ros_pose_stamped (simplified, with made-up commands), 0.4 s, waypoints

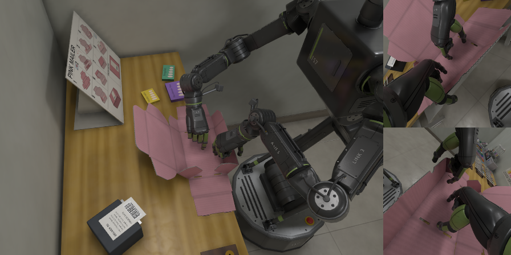R 463 -43 777, -1 1 -100, -2 100 1, 43, tips 16 8 124, 15 87 126, 6 43 75, -10 40 66, -22 39 60. L 390 59 804, -13 5 -99, -94 31 14, 46, tips 15 -5 125, 15 -88 125, 6 -44 74, -10 -40 66, -21 -39 60. Base. Camera 688 620 1680, -17 -62 -77, -97 23 4
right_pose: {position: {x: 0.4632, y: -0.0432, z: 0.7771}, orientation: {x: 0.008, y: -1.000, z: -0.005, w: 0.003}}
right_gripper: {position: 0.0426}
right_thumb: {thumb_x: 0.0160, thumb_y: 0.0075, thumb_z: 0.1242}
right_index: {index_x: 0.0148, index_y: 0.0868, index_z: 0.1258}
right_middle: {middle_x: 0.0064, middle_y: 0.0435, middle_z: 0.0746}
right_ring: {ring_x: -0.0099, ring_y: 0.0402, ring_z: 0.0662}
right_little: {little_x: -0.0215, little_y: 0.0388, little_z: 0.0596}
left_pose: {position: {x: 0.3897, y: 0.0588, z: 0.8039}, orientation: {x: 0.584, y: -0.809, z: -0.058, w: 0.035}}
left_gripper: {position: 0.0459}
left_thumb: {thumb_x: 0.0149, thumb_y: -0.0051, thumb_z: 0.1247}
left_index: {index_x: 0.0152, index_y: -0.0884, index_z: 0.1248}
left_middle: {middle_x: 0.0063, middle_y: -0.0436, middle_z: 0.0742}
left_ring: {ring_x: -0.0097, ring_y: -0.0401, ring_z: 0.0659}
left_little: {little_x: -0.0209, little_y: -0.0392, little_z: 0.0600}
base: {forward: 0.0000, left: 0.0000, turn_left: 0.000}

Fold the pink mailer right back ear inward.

right_pose: {position: {x: 0.4583, y: -0.0441, z: 0.7808}, orientation: {x: 0.007, y: -1.000, z: -0.009, w: 0.007}}
right_gripper: {position: 0.0376}
right_thumb: {thumb_x: 0.0191, thumb_y: 0.0120, thumb_z: 0.1245}
right_index: {index_x: 0.0150, index_y: 0.0861, index_z: 0.1260}
right_middle: {middle_x: 0.0064, middle_y: 0.0435, middle_z: 0.0747}
right_ring: {ring_x: -0.0099, ring_y: 0.0403, ring_z: 0.0663}
right_little: {little_x: -0.0213, little_y: 0.0388, little_z: 0.0596}
left_pose: {position: {x: 0.4292, y: 0.0555, z: 0.7838}, orientation: {x: 0.583, y: -0.810, z: -0.057, w: 0.035}}
left_gripper: {position: 0.0457}
left_thumb: {thumb_x: 0.0150, thumb_y: -0.0050, thumb_z: 0.1247}
left_middle: {middle_x: 0.0063, middle_y: -0.0437, middle_z: 0.0742}
left_ring: {ring_x: -0.0099, ring_y: -0.0410, ring_z: 0.0662}
left_little: {little_x: -0.0207, little_y: -0.0393, little_z: 0.0600}
